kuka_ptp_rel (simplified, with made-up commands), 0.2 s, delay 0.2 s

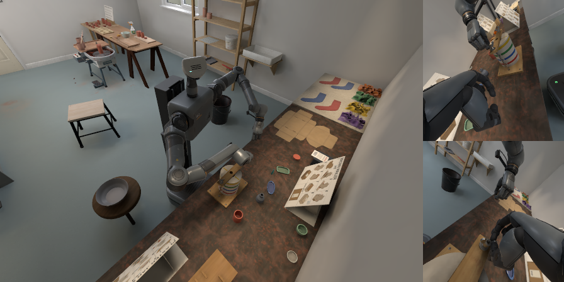R joints 54 68 -63 129 88 -45 -14, 448 -38 950, -3 8 -100, 16 98 7, 0, tips 17 37 107, 24 52 109, 6 44 68, -13 41 61. L joints 23 96 -37 134 104 -41 -33, 432 220 939, 1 0 -100, -34 94 -1, 7, tips 18 -30 108, 25 -63 109, 6 -44 75, -13 -40 66. Torso joints 674. Base. Camera 567 -756 1859, -31 62 -72, 88 48 4

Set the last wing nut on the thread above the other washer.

R: PTP_REL {A1 0.25, A2 0.12, A3 0.28, A4 0.12, A5 0.36, A6 -0.25, A7 0.11}
R: SET_index({index_x 0.1, index_y -1.0, index_z -0.6})
R: SET_middle({middle_x 0.0, middle_y 0.1, middle_z -1.0})
L: PTP_REL {A1 -0.03, A2 0.05, A3 0.02, A4 0.00, A5 0.07, A6 0.03, A7 -0.07}
L: GRIP(6.9)
